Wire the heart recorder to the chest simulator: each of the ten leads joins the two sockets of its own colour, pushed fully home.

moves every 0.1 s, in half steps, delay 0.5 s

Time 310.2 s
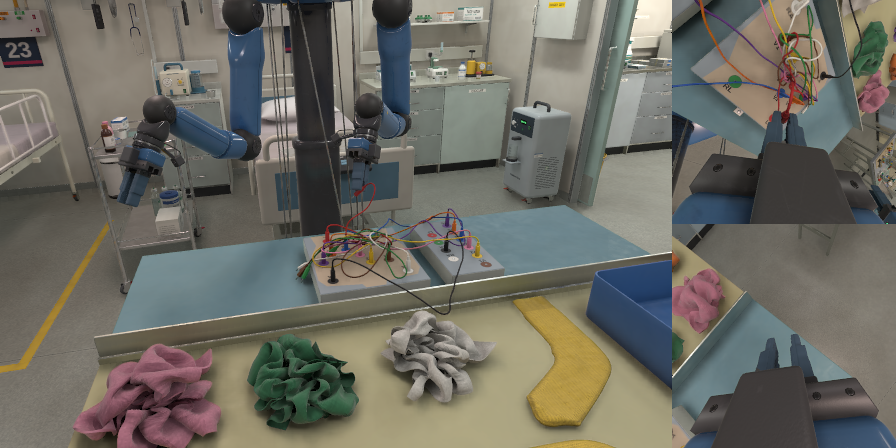C525 R378601486470580448413500550021e431592577 L517614533486586450445452432010e550591631

L601536500492512465500
L588556498494512464500
L573572497495512465500
L548576499497510464500
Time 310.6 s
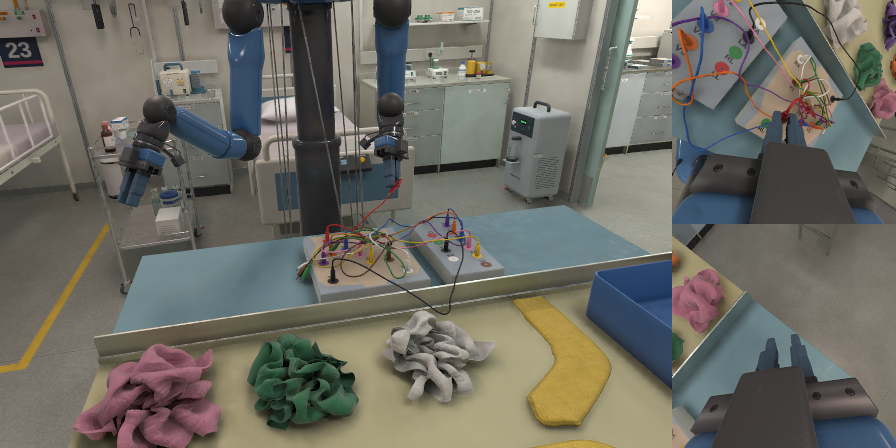C525 R378601486470580448413500550021e431592577 L540614535500582443428460443010e547587645

L528572500498508466500
L513560500498508473500
L506544501499506480500
L500524500
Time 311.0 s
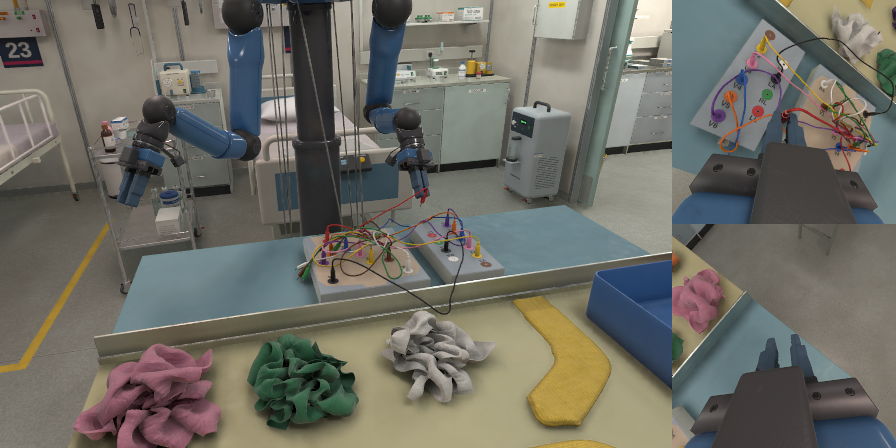C525 R378601486470580448413500550021e431592577 L558621535513577438416475452010e536585650

L500508500
L500500500500500500500
hold
L500502500
